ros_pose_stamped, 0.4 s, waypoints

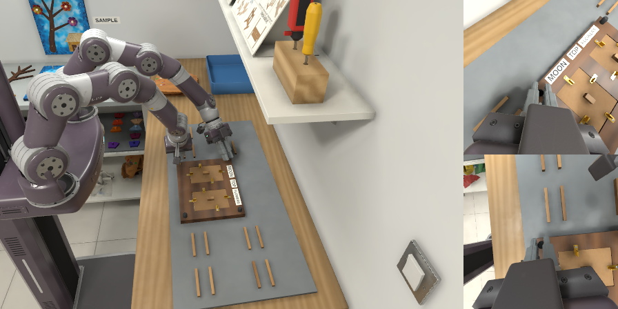R 394 138 865, -2 40 -91, 100 7 1, 13. L 583 133 848, 33 -49 -81, -83 -56 0, 13. Base. Camera 398 -914 1709, 15 77 -62, 99 -16 3
right_pose: {position: {x: 0.3937, y: 0.1383, z: 0.8655}, orientation: {x: -0.665, y: -0.718, z: -0.144, w: 0.148}}
right_gripper: {position: 0.0131}
left_pose: {position: {x: 0.5826, y: 0.1329, z: 0.8479}, orientation: {x: 0.838, y: -0.448, z: 0.274, w: 0.147}}
left_gripper: {position: 0.0131}
base: {forward: 0.0000, left: 0.0000, turn_left: 0.000}

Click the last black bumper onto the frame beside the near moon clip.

right_pose: {position: {x: 0.3939, y: 0.1383, z: 0.8654}, orientation: {x: -0.665, y: -0.718, z: -0.144, w: 0.148}}
right_gripper: {position: 0.0004}
left_pose: {position: {x: 0.5825, y: 0.1334, z: 0.8436}, orientation: {x: 0.838, y: -0.448, z: 0.274, w: 0.147}}
left_gripper: {position: 0.0000}
base: {forward: 0.0001, left: 0.0000, turn_left: 0.000}
